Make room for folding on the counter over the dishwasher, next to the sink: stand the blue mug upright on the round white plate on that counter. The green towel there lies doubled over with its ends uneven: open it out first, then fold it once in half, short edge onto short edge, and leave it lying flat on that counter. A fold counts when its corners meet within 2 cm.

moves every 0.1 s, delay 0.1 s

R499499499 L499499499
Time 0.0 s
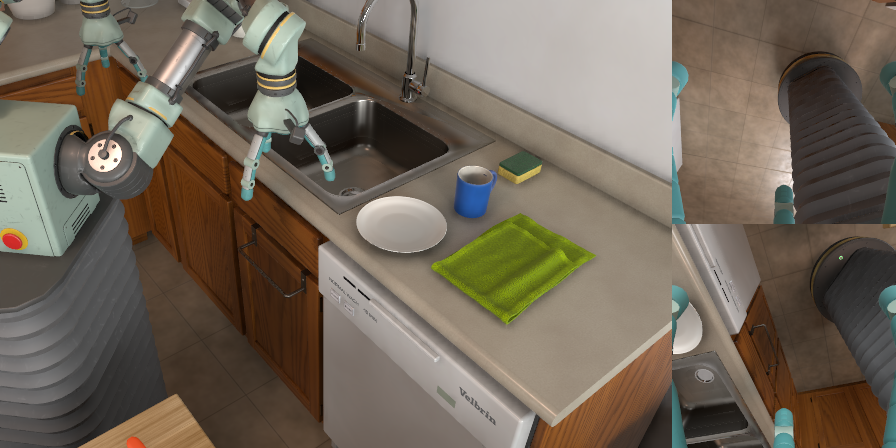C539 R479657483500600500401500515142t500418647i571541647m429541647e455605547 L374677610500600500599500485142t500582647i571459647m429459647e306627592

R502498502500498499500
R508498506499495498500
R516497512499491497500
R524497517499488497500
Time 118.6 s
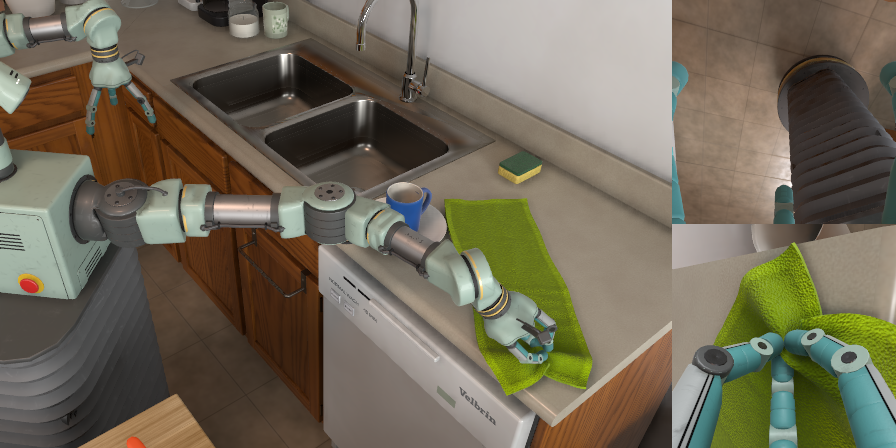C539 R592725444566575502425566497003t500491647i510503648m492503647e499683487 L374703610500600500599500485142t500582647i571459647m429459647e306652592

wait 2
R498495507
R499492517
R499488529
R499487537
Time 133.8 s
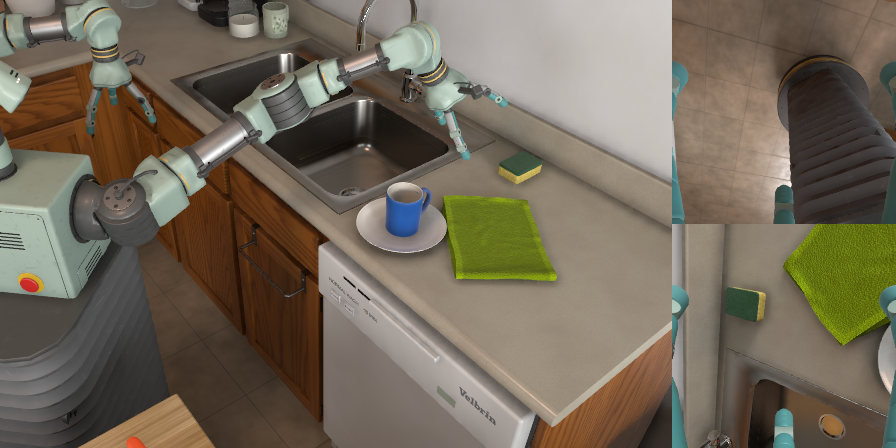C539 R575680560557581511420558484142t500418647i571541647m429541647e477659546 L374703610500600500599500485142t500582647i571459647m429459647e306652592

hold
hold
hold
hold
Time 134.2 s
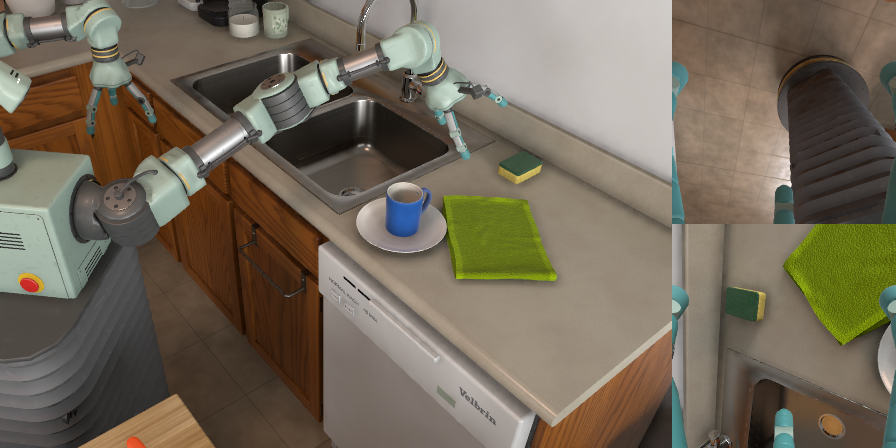C539 R575680560557581511420558484142t500418647i571541647m429541647e477659546 L374703610500600500599500485142t500582647i571459647m429459647e306652592

hold
hold
hold
hold
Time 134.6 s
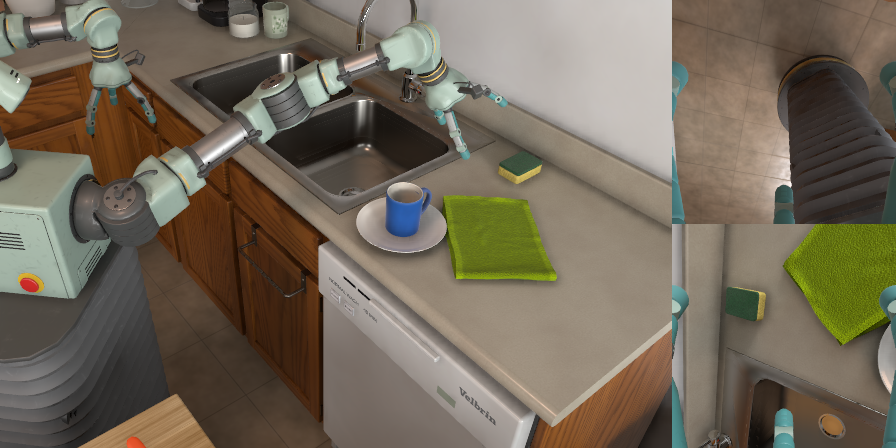C539 R575680560557581511420558484142t500418647i571541647m429541647e477659546 L374703610500600500599500485142t500582647i571459647m429459647e306652592

done
